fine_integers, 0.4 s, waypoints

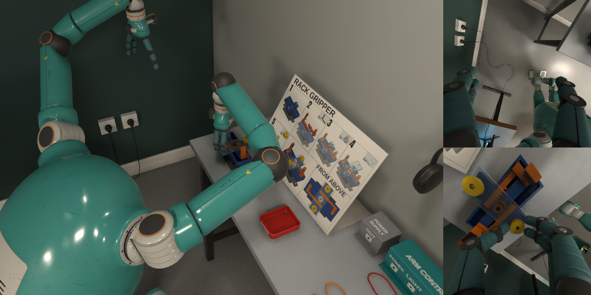R 523 -13 89, 0 1 -100, -87 -49 0, 24, tips 0 -22 146, 12 20 147, -12 19 147. L 491 360 270, 0 0 -100, 0 -100 0, 126, tips 0 75 145, 12 -74 147, -12 -74 147. Base. Camera -137 -699 946, 51 53 -68, 72 -69 0
52260,-1307,8869,-27100,15838,101,2379,0,-2165,14575,1151,1992,14678,-1152,1857,14661,49101,35967,27041,31400,0,41,12610,0,7514,14545,1152,-7408,14654,-1151,-7407,14654,0,0,0

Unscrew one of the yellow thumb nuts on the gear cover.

52259,-1452,8844,-17747,26006,97,2787,0,-2262,14589,1151,2101,14681,-1152,2183,14656,49097,35974,27042,31400,2,40,12610,0,7514,14545,1152,-7407,14654,-1151,-7407,14654,-27,-6,1
